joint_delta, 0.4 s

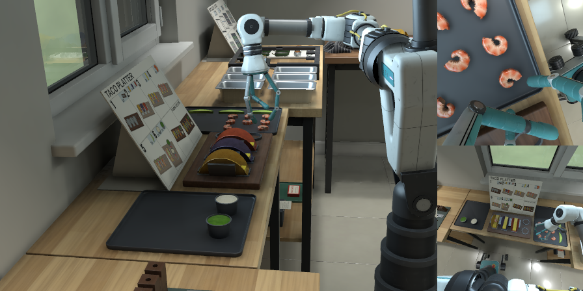R joints 102 96 -92 102 -81 98 68, 366 -479 46, -9 15 -98, -49 86 17, 65, tips 0 53 154, 29 16 200, -27 15 199. Torso joints 277. Camera 385 1229 614, 6 -93 -36, -100 -5 -4

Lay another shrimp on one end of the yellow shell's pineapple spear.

R516519476491491486531501t500500500i500500500m500500500
